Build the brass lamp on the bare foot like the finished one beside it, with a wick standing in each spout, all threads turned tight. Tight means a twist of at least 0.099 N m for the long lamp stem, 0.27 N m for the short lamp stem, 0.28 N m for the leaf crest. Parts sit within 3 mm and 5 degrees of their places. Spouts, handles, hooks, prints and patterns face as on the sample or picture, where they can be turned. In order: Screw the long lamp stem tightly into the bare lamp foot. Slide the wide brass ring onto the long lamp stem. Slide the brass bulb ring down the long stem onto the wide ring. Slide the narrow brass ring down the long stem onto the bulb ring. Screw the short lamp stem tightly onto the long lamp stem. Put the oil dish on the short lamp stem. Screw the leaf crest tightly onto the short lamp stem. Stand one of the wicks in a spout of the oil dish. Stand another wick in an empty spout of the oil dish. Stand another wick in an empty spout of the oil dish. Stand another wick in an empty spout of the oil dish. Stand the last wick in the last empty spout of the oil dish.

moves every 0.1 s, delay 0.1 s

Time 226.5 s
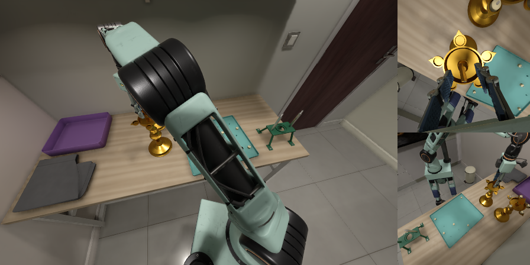C552 R435602362501600499543501590051e485527291

R500500500500461500500
R500500500499451500500
R500499500499448500500
R500499500499447501500
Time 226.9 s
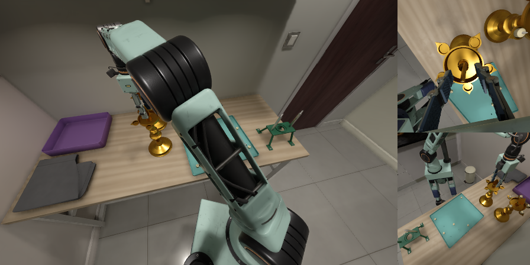C552 R435602362501600499478501598051e488526293

R500500499499447501500
R500500500499448500500
R499500500499447500500
R500500500499447501500
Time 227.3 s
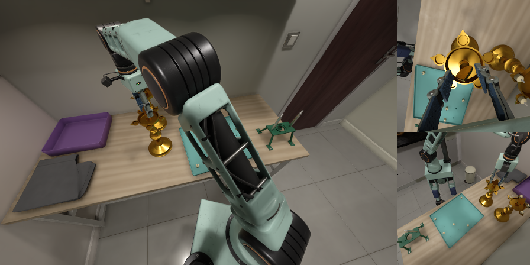C552 R435602362501600499415501553051e491526296

R500500500499447501500
R500500500500448500500
R499500500500447500500
R500500500499447500469
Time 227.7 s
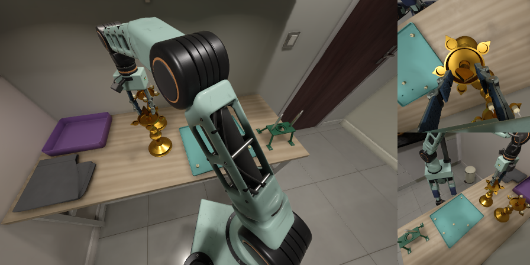C552 R435602362501600500403501476051e494525298

R500500501499448500500
R500500500499450501500
R500500499499461501500
R500500500500475500500
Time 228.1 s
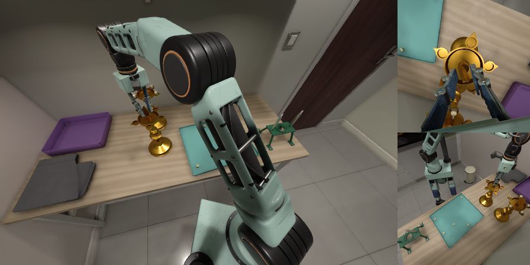C552 R435602362500600499441499419020e497526301

R499500500500488500500
R500500500
hold
R500500500500500500480
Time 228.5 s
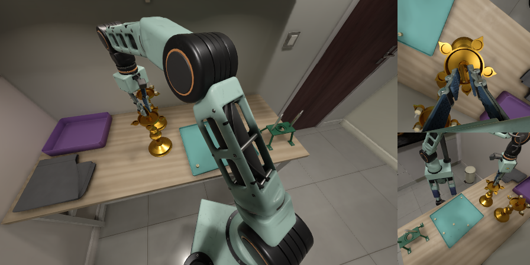C552 R435602362500600499451499413020e497526301

hold
hold
hold
hold
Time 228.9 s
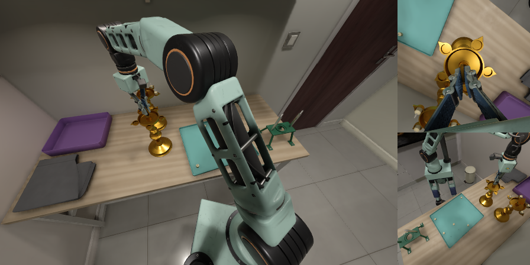C552 R435602362500600499451499413005e497526301

hold
hold
hold
R500500500500509500500
R500500500500519500500
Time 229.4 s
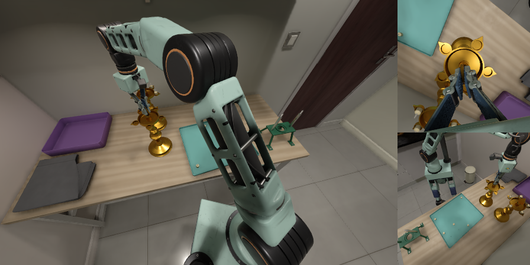C552 R435602362500600499446499416005e497526301

R500500500500527500500
R500500500500532499500
R500500500500529499500
R501500500500524500500
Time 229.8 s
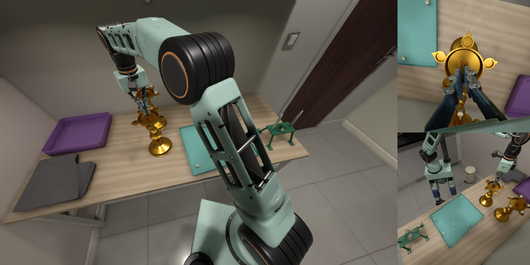C552 R435602362500600499416500445005e496526300

R501502500500522500500
R501504501500520499500
R501505501500519499500
R501507500500519499500
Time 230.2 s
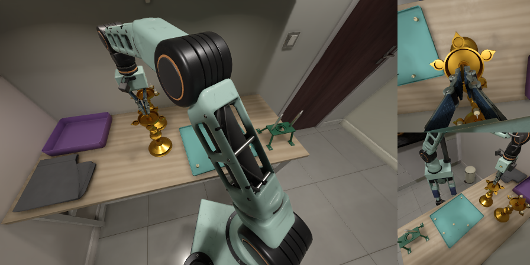C551 R434602362500600499404499473005e494526299

R501508500501518499500
R501509501500516499500
R501509501500514499500
R501509501500512499500
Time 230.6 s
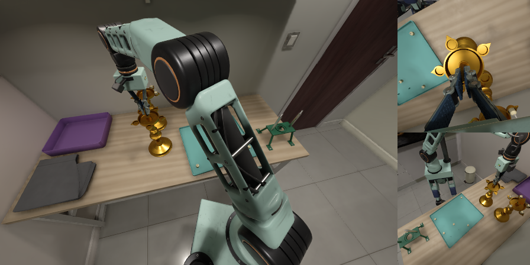C551 R434602362500600499400500497005e493526298

R501509501500509499500
R501509501500507499500
hold
hold
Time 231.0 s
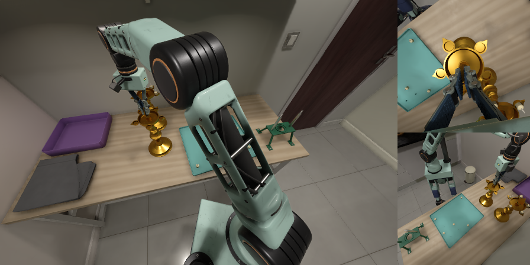C551 R434602362500600499400500506005e493526298

R501505501500501499540
R501501501500501499540
R501500501500501499540
R500498499501500500539
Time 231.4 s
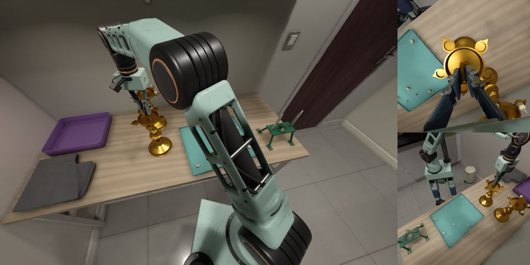C552 R435602362500600499400501507024e493526298

hold
R500500500500500500500
hold
hold
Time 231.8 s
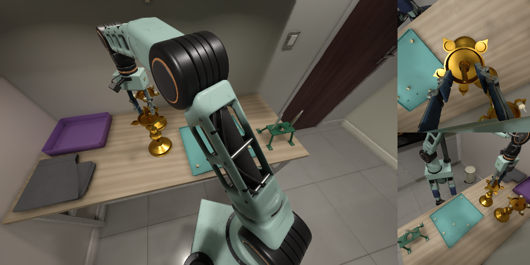C552 R435602362500600499400500507051e493526297

hold
R500500500500489500500
R500500500500476500500
R500500500499465500500
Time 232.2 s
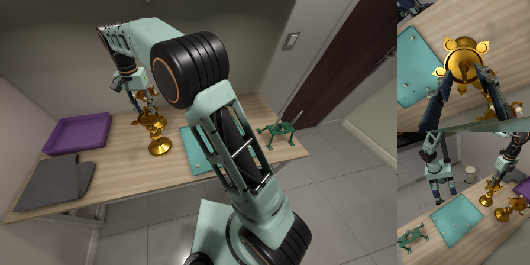C552 R435602362501600500401500490051e494525298

R500500500499457501500
R500500500499454501500
R500500500499453500500e503501503
R500500500500453500500
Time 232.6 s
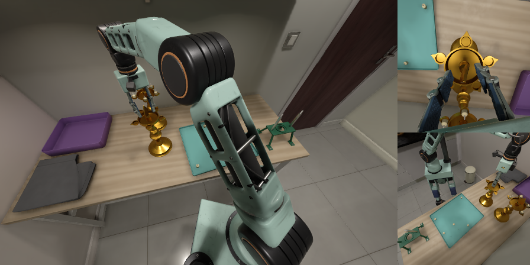C552 R435602362500600499429499430051e496526300

R500501500500454500500
R501500500499453500500
R500500500499453500500
R499500500499454501500
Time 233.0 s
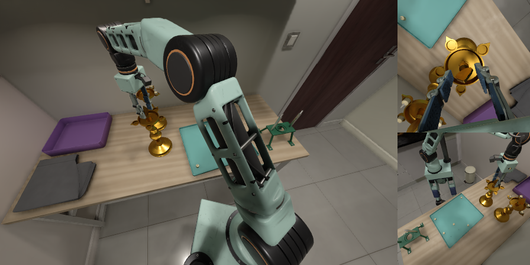C552 R435602362501600499489499401051e498527302

R500499500499456501500
R500496500500472500500
R500490500
R502481500500498499500
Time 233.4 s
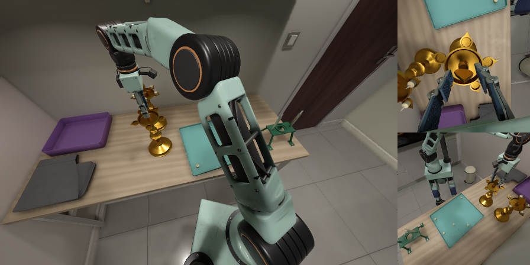C552 R435600362501600499532499405051e500527304

R509476500501499498500
R525483500502496495500
R540496497503493493500
R546511489503491491500
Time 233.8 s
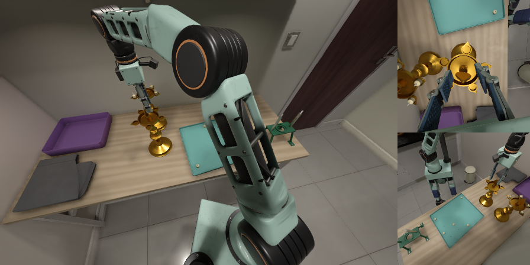C552 R445594362507600502537499407051e504522300

R544519480504490490500
R540523474505490489500
R538524472506490489480
R536525471506490490500
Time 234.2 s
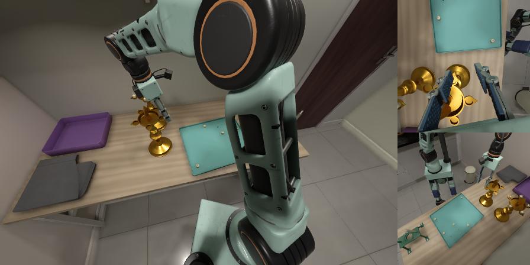C552 R463604352521597512551500414051e512511288

R536526469506489490500
R535527470506490490500
R534529471506490490500
R531533473506490491500
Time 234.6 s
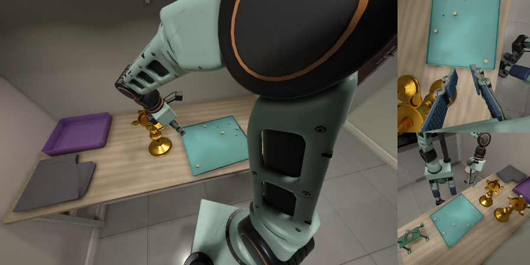C552 R478616339531591526563500423031e516505277

R529536474507490491500
R526541477508490491500
R521544481508490492500
R517547485508489492500
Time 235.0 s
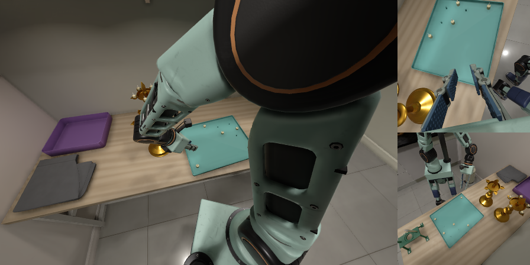C552 R490633330538583542575500433031e511506276

R513548489508489493500
R507547493508490494500
R504545496509490494500
R501536499508491495500
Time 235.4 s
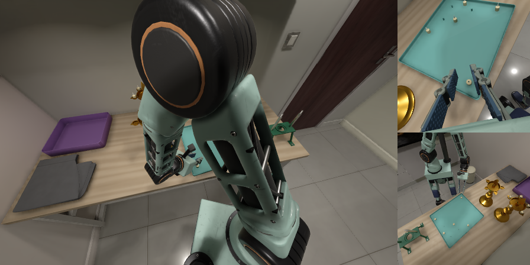C552 R494654327538572558584499446031e491519284

R500528500507492496500
R500518501505495498500
R499512500503497499500
R500505500502498499500
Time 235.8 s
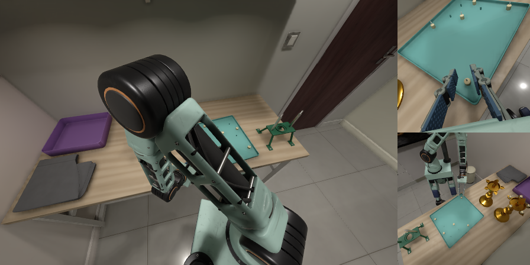C552 R494663327536565567588500453031e479530287

hold
hold
hold
R500505500499500501500e498502499
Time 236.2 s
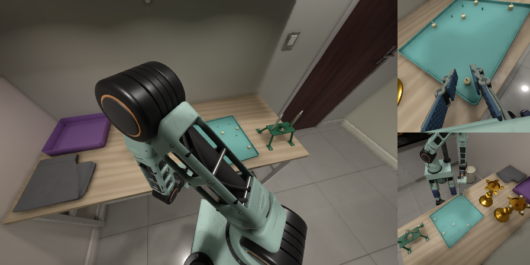C552 R494663327536564568589499454031e478531287

R500511501499500502500
R500516501
R500518500
R500514500
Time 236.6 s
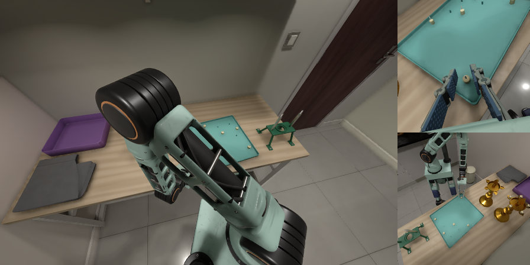C552 R494669327535565567589501454031e474536288

R500509500
R500504500
hold
hold
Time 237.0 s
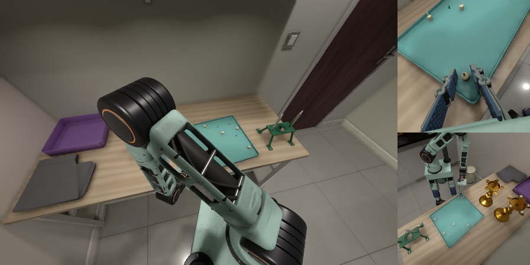C552 R494672327534565568589501454031e473539289

R500500500499500500483
hold
hold
hold
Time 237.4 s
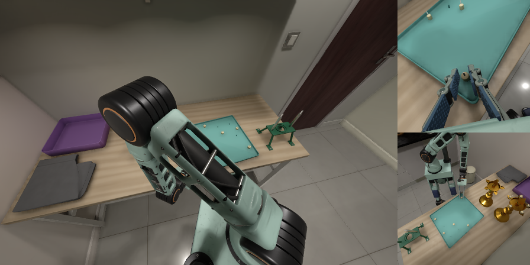C552 R494672327534566567589500454017e473538290

hold
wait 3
Re503501506
Re510504518
Re516506528
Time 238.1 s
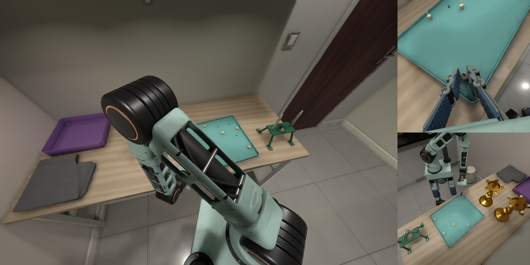C552 R494672327535566567589500454017e475539293

Re519508531
Re520510531
R499500500501500501500e520512530
Re521514530
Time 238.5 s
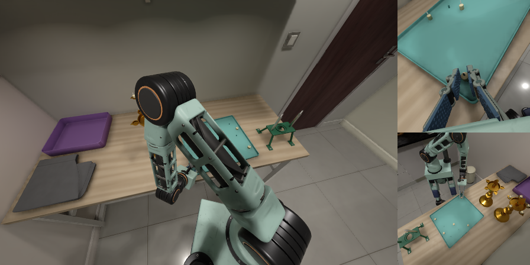C552 R494671327535566567589500454017e483543306

Re522515529
Re523517528
R500500500e522518526
R500496501e517508516
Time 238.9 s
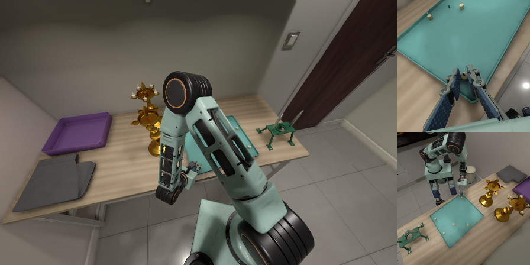C552 R494671327535565567589501454017e493550318

R500491500e510495504
R500481499e509481495
R500470500e514470489
R500460500e521460483
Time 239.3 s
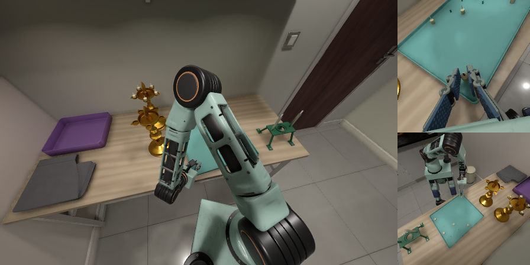C552 R494663327534566567589501454017e498543317

R500451500e527451476
R500446501500499500500e532448468
R499446502e534450462
R496446503500498499500e534453455
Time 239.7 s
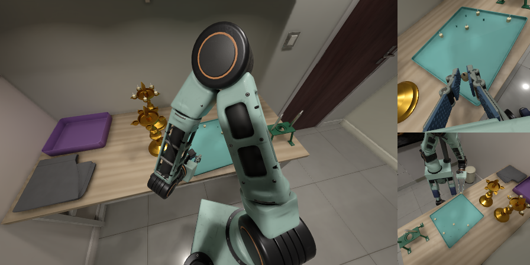C552 R494641327533566567589501455017e512521304

R493446505501497499500e533458449
R489445507501496500500e531463444
R486448509500496500500
R481449513500496499500
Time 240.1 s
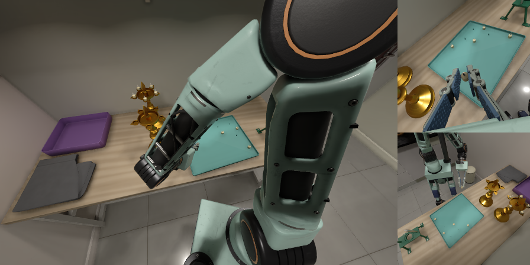C552 R489617330529566569592501460017e526504280

R477453515501497499500
R470457519501496500500
R466463522500496500500
R462467525500496500500
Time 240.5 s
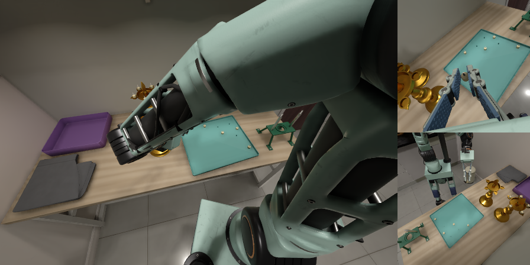C552 R477599337526566570594501465017e528501271

R460471526501496500500
R457475527501496500500e489514538
R456478528501496500500e485517539
R455483529501495500500e480519536
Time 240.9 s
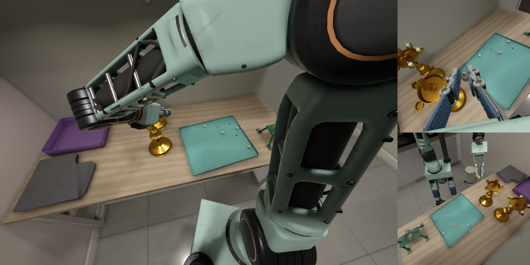C552 R459587348522567571595500470017e524507285

R454486529501495500500
R453491529501495500500
R453497529501496501500
R454506528502496501500
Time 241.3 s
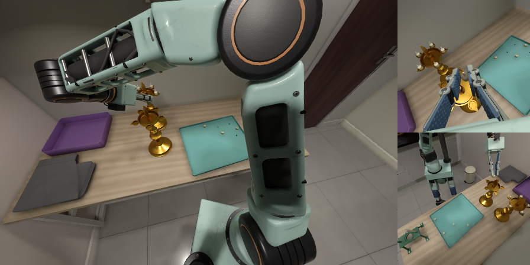C552 R438582360517567572597500476017e511517298

R456516527502495500500e468531523
R466528521501495500500
R477537514501495501500
R488536506501495501500
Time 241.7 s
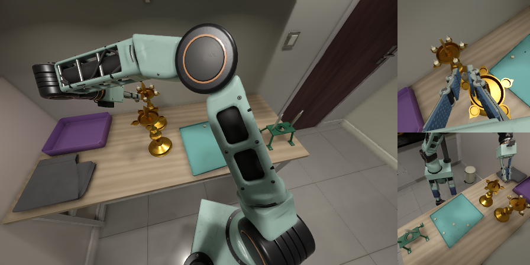C552 R424593369513567573598500482017e500529306

R495531501501496501500
R499522500500497501500
R500514500
R501507500500499500500
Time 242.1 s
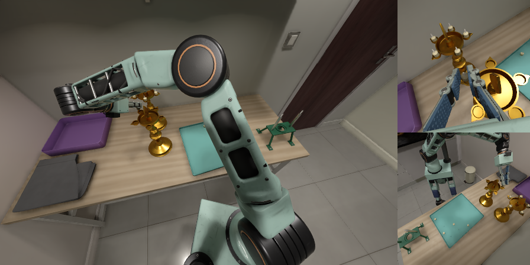C552 R422603370510566574599501486017e499531308

hold
hold
R500499500
hold
R500502500
